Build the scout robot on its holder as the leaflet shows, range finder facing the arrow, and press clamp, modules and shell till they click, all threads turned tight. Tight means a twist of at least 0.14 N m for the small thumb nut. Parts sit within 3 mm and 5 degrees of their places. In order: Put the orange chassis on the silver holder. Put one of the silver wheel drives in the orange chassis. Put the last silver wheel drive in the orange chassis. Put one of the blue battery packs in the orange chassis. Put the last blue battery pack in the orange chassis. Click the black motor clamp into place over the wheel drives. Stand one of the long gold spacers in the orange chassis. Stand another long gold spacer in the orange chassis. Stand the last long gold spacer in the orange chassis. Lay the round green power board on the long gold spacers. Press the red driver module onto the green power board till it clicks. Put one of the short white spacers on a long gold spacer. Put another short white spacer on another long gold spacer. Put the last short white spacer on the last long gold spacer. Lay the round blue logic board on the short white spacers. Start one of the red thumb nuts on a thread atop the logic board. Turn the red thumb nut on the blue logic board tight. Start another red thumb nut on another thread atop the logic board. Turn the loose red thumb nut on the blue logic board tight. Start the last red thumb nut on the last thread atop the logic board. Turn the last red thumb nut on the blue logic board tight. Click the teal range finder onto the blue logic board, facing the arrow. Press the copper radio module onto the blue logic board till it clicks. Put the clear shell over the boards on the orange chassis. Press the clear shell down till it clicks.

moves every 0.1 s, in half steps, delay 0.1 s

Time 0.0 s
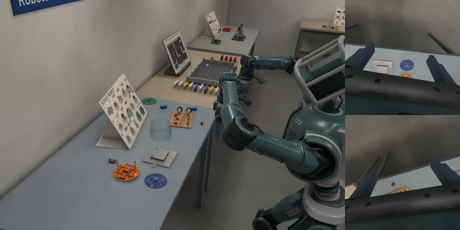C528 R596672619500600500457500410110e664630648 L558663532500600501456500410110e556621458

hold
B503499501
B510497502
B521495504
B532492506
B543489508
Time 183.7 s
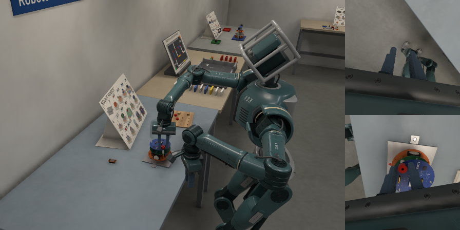C528 R497715574500600498402499478025e534644639 L523698489500600500477500597027e585649445

R500502500501390503500
R501502498502390501500
R500500500502388501500
R500500500502388501500
R499500502502390501500
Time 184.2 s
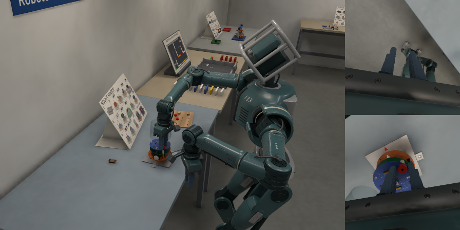C528 R497715574500600498466498406025e534647639 L523698489500600500477500597027e585648445

R500500500502390501500
R500500500502390501500
R500500500502388501500
R500500500500396500500
R500500500500434500500
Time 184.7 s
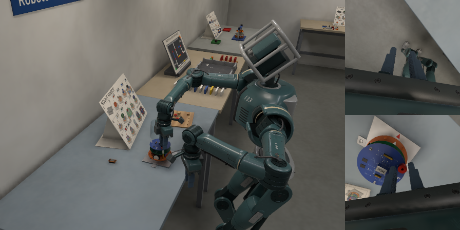C528 R497715573500600499559499420025e534649639 L523698489500600500477500597027e585648445

hold
hold
R500500500500500500500
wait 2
R500500500500508500475
R500500500500522500500
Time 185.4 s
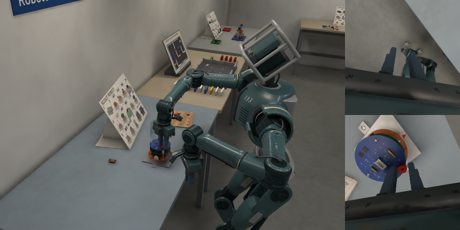C528 R497715574500600498567499425020e534649640 L523698489500600500477500597027e585648445

R500500500500556500500e501488498
R500500500500588500500
R500500500498606499500
R500500500498610499500
R500500500498610499500
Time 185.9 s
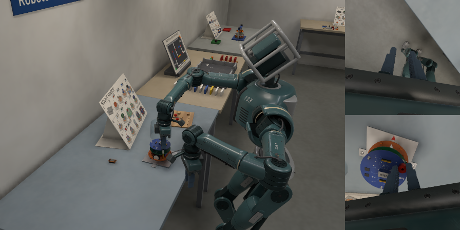C528 R497715574499600499498499400017e534647639 L523698489500600500477500597027e585649445

R500500500498610499500
R500500500498610499500
R500500500498610499500
R502500501498610499500e501486498
R502500501498612499500
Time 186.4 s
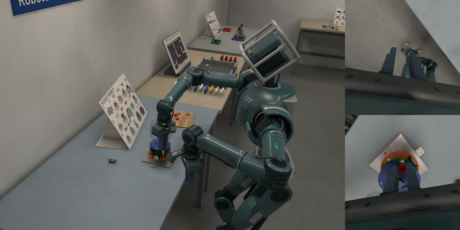C528 R497715574500600499415499448017e534645639 L523698489500600500477500597027e585649445

R500500500499610497500
R500500500499610497500
R502500501498610499500
R502500501498610499500
R500500500498610499500e502486497
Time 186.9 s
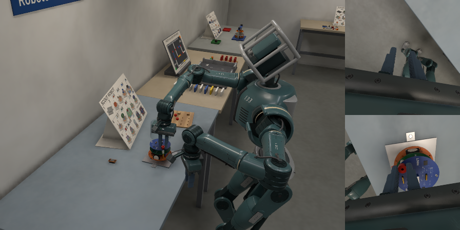C528 R497715574499600498410500543017e535643638 L523698488500600500477500597027e585649445

R500500500499610497500
R500500500499610497500
R500500500498610499500
R500500500498610499500e503482495
R500500500498610499500
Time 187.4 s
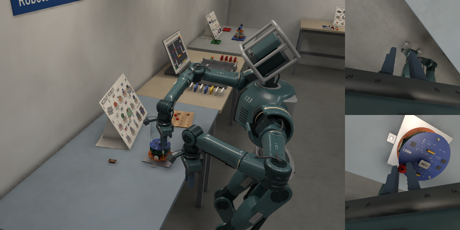C528 R497715574500600499487501599017e535639636 L523698489500600500477500597027e585649445

R500500500498610499500
R500500500498610499500
R500500500498610499500
R500500500498610499500
R500500500498610499500
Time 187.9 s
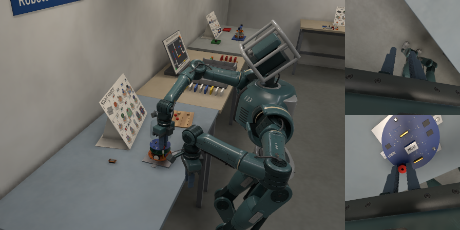C528 R497715574499600499576501565017e536635634 L523698489500600500477500597027e585648445

R500500500498610499500e506478487
R500500500498610499500
R500500500498604499500
R500500500498566499500
R500500500498526499500
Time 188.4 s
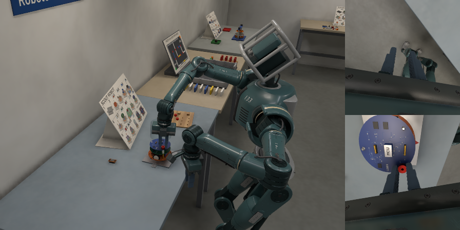C528 R498715574499600499599501483017e537631631 L523698488500600500477500597027e585648445

hold
hold
R500500500501454498510
R500500500502410501508
R500500500502388501500
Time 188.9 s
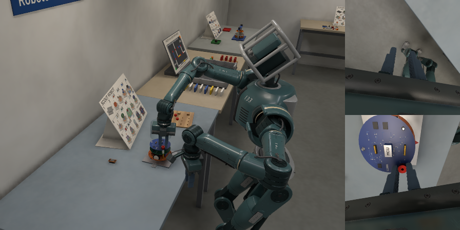C528 R497715574499600499599501512025e537632632 L523698489500600500477500597027e585648445

R500500500502388501500
R498500499502388501500
R500502500502388501500
R500500500502388501500
R500500500502390501500
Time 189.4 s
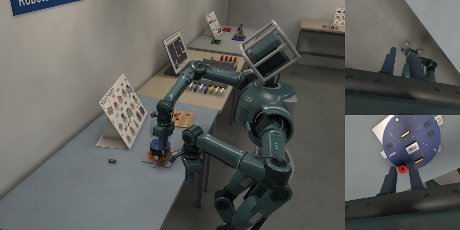C528 R497715574499600499543501590025e535637635 L523698489500600500477500597027e585648445

R500500500502390501500
R500502500502388501500
R500500500502388501500
R500500500501390503500
R500500500501388503500
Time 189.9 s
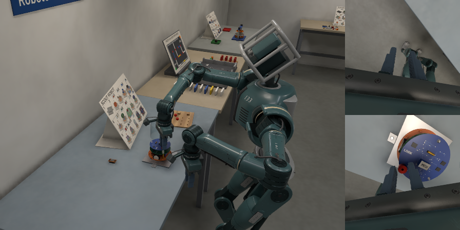C528 R497715574499600499446500584025e535641637 L523698488500600500477500597027e585648445

R500500500502388501500e499508504
R500500500502388501500
R501500498502390501500
R500500500502390501500
R500502500502388501500
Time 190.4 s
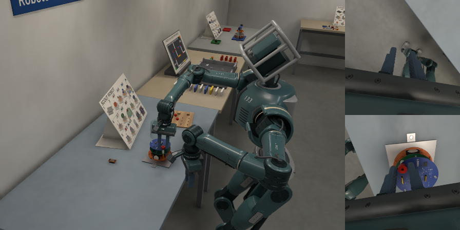C528 R497715573499600498400499500025e534644638 L523698489500600500477500597027e585649445

R500500500502388501500
R500500500502388501500
R500500500502390501500
R500500500502388501500e501504503
R500500500502388501500
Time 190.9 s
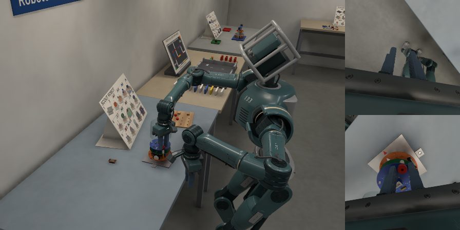C528 R497715573499600498447498415025e534647639 L523698489500600500477500597027e585649445

R500500500502390501500
R500502500502388501500
R500502500502388501500
R500500500502388501500
R500498500502396501500
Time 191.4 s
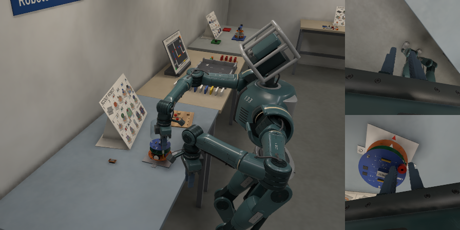C528 R497715573500600498544498410025e534649639 L523698489500600500477500597027e585649445

R500500500502434501500
R500502500500474500500
hold
hold
R500500500500508500475
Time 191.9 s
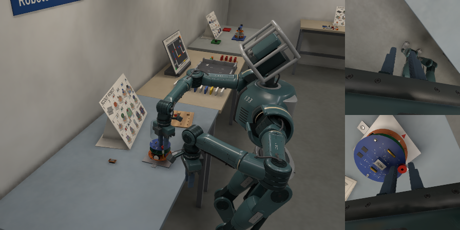C528 R497715573500600498568499427025e534650640 L523698489500600500477500597027e585649445

R500500500500522500500
R500500500500556500500
R500500500498590499500e499490497
R500500500498606499500
R500500500499610497500
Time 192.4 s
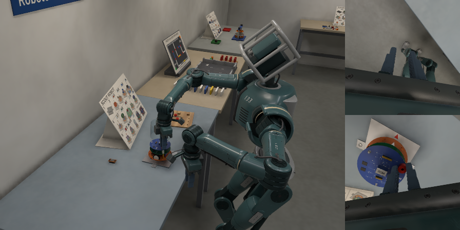C528 R497715574499600498517498401017e534648639 L523698489500600500477500597027e585649445

R502500501499610497500
R502500501498610499500
R502500501498610499500
R502500501498610499500e501486498
R500500500499610497500
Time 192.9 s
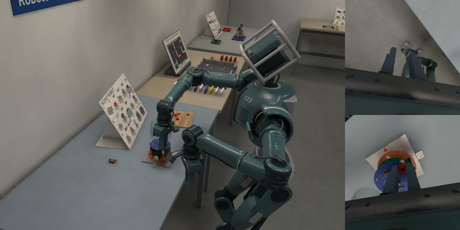C528 R497715574499600498427498432017e534646639 L523698489500600500477500597027e585648445

R502500501499610497500
R502500501498610499500
R502500501498610499500
R502500501498610499500
R502500501499610497500e502486494
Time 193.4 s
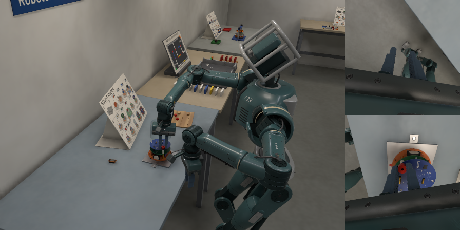C528 R498715574499600498403500524017e534644638 L523698488500600500477500597027e585648445

R502500501499610497500
R500500500499610497500
R500500500498610499500
R500500500498610499500
R500500500497610498500
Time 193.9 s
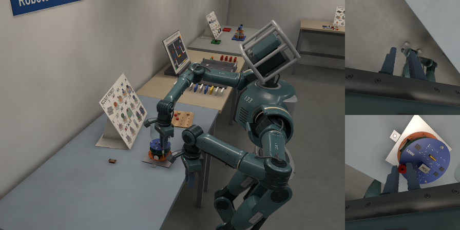C528 R498715574499600499468501595017e535640637 L523698489500600500477500597027e585649445

R500500500497610498500e503480492
R500500500499610497500
R500500500499610497500
R500500500498610499500
R500498500498610499500
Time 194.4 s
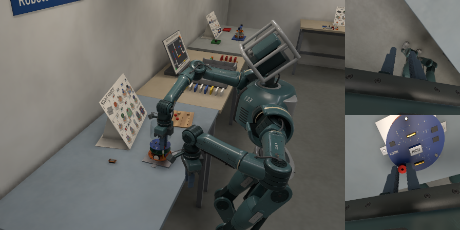C528 R498715574500600498562502579017e536636635 L523698488500600500477500597027e585649445

R500500500499610497500
R500500500499610497500
R500498500499610497500
R500498500498602499500
R500498500498566499500
